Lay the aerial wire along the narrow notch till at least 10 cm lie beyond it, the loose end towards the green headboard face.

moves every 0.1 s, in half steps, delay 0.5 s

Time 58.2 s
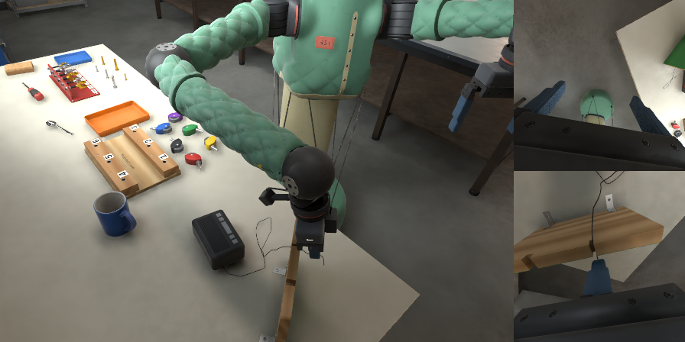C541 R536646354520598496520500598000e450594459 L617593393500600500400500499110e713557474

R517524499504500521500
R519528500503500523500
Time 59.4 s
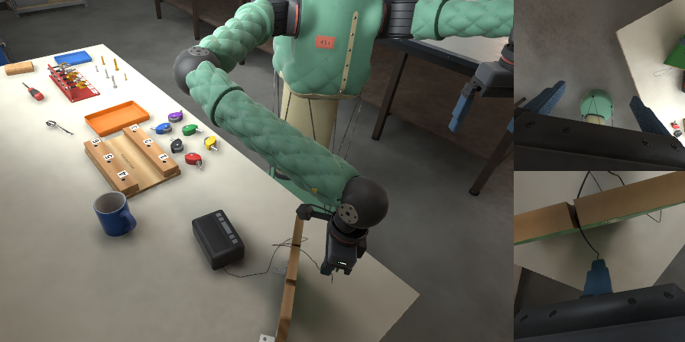C541 R544660353487599503520500598000e469592450 L617593393500600500400500499110e713557474

R509514501503500514500
hold
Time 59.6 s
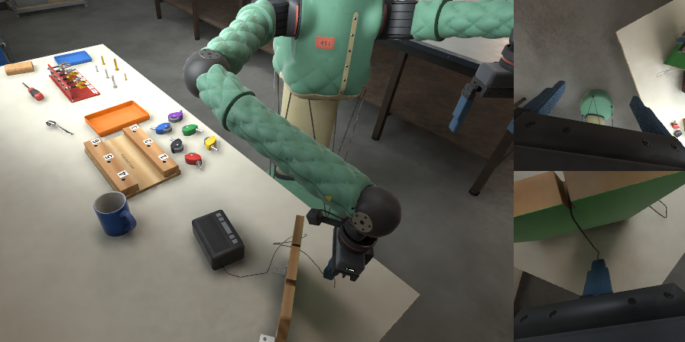C541 R546663352480598504520500598000e474592448 L617593393500600500400500499110e713557474

hold
R496498502
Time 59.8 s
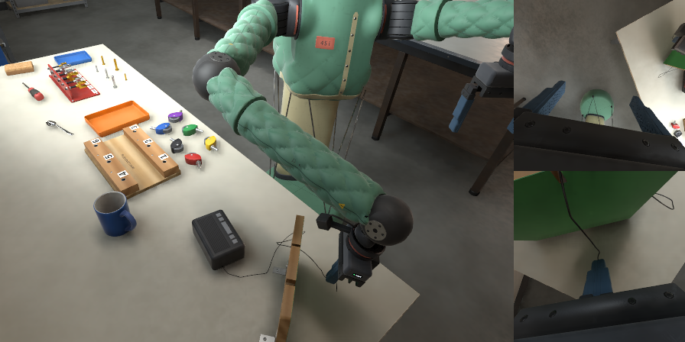C541 R547666352472596505520500598000e480593447 L617593393500600500400500499110e713557474

hold
hold
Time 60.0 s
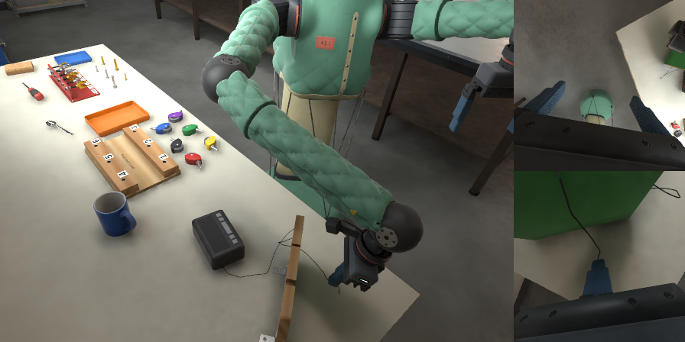C541 R549668352466594507520500598000e486594445 L617593393500600500400500499110e713557474

hold
hold
